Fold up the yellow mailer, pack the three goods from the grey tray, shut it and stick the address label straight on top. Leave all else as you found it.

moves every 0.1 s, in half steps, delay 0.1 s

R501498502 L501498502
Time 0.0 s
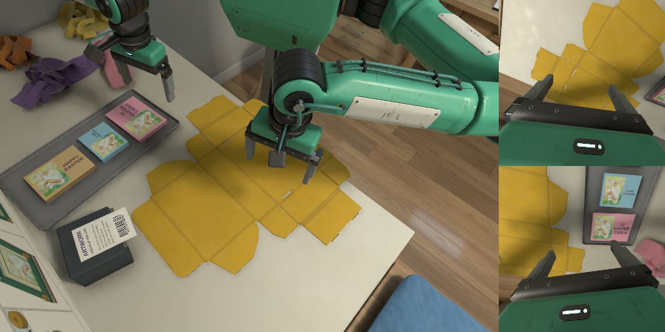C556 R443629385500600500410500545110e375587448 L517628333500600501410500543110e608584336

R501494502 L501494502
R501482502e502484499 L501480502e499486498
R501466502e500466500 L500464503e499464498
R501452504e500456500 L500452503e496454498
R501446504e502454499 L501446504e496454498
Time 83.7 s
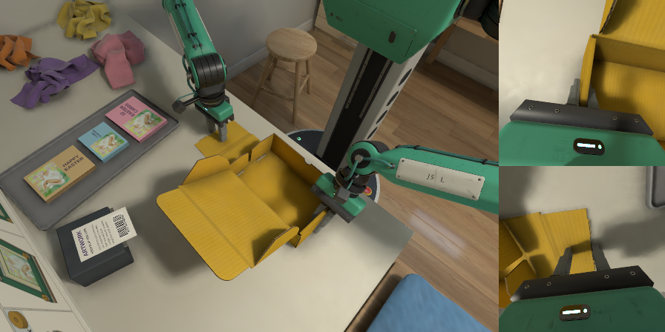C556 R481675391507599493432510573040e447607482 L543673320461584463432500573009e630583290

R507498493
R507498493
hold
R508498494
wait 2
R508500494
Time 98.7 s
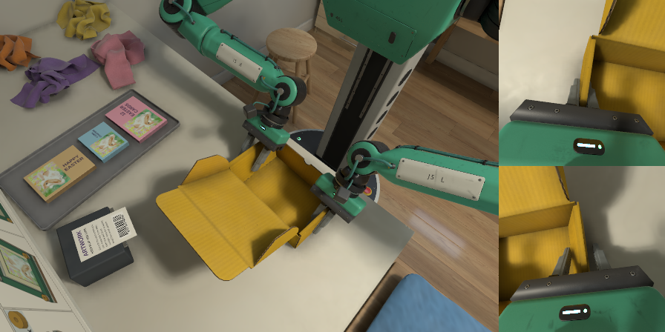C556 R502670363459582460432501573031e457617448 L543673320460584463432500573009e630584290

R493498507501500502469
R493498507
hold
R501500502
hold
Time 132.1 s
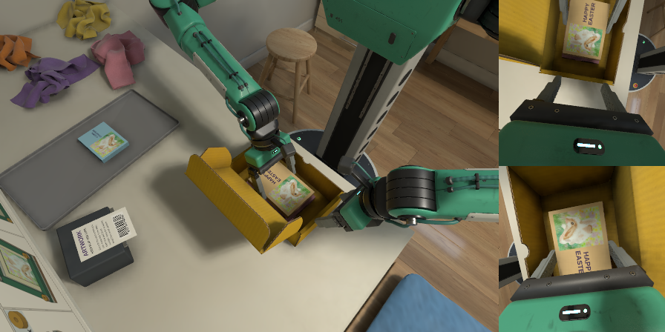C556 R521671348529591469427500432099e454606441 L550655324470591530572501569080e648564292

hold
hold
hold
R504472499511500512500e503466463
R508426494533500533500e522416399
R500404507544500542500e527396393
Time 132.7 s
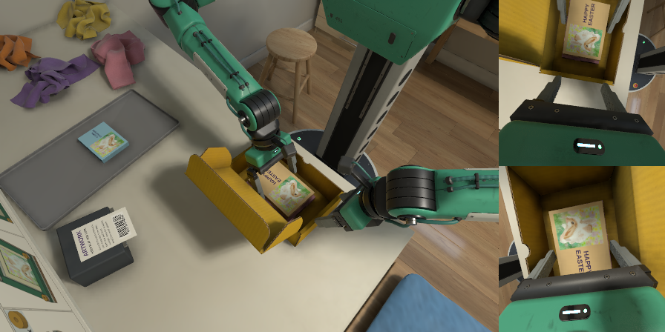C556 R521669348525593472427499432108e455603438 L550655324470591530572501569080e648564292

R482414540540500536500e513410439
R459440573526500523500e483440504
R441470600e458468562
R433492613502500503500
R431498614
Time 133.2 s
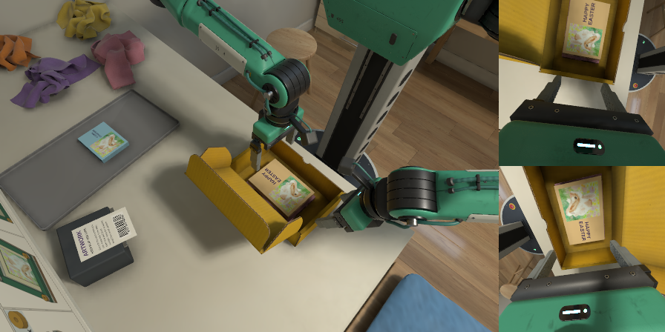C556 R512650364500600499427499432108e450582437 L550655324470591530572501569080e648564292

R429498604
R418498592503498500500
R401500568e472480610
R383504531500496500500
R374506506500496500500
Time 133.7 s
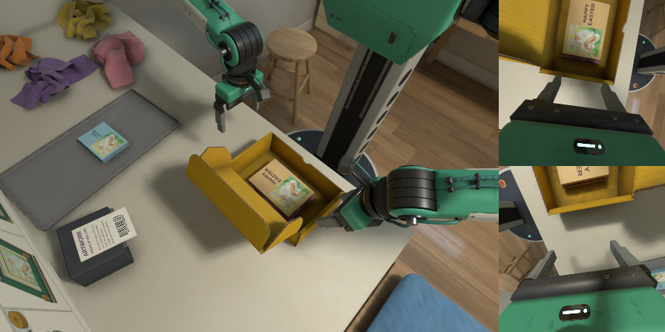C556 R489650387500600499428499431108e441579467 L550655324470591530572501569080e648564292

R372506495500496500500
R372506492500494500500
R374506491501494502500
R374504491500496503500e499492506
R372504492498496501500
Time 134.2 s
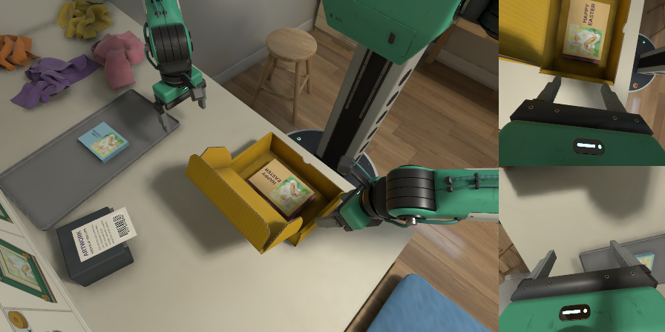C556 R457652386500600500431500427108e440578475 L550655324470591530572501569080e648564292

R374504491498496501500
R374506491500496503500
R374506491500496503500
R375506490500494503500
R388520491e505512445
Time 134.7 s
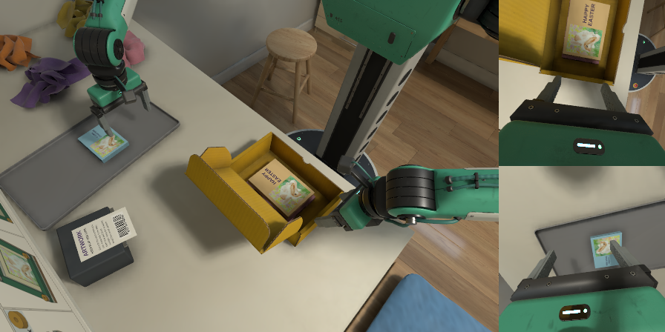C556 R417654383500600500435500424108e440579471 L550655324470591530572501569080e648564292

R414548492498498501500
R448548495498498501500
R480526499
hold
hold
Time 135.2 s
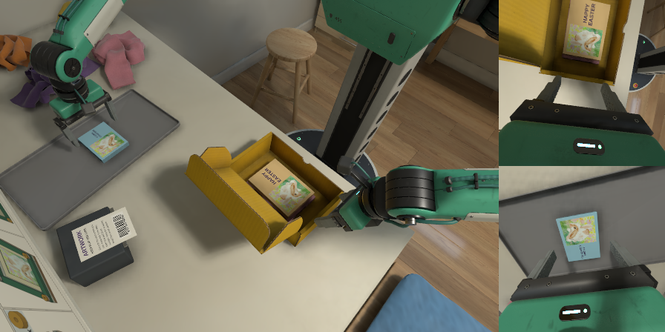C556 R400662382501600500437500423108e442583463 L549655324470591530572501569080e648564292

hold
hold
hold
hold
R503498500
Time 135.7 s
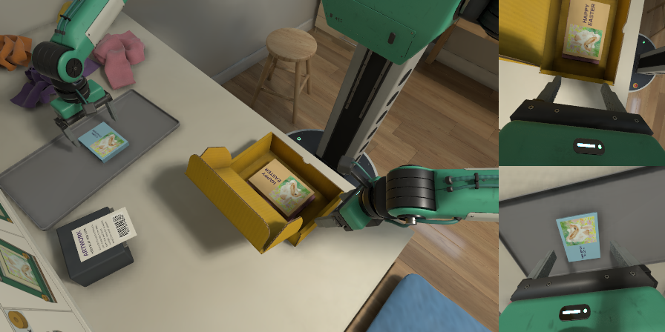C556 R401662382500600499436499423108e442583463 L550655324470591530572501569080e648564292

R504498499
hold
hold
hold
R504522499501500502489
R508546497503502500500
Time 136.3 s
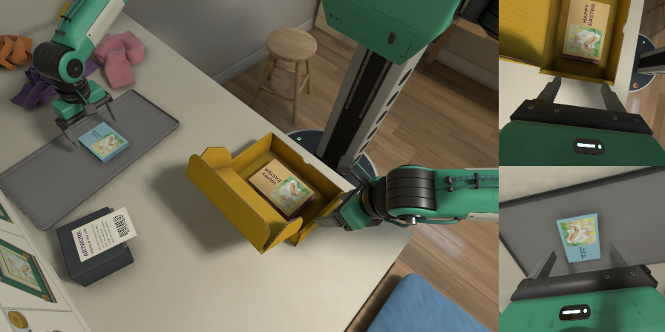C556 R401662382500600499436499423108e442583463 L550655324470591530572501569080e648564292

R507546500
R504532502
R504522502
R503518500
R500514500
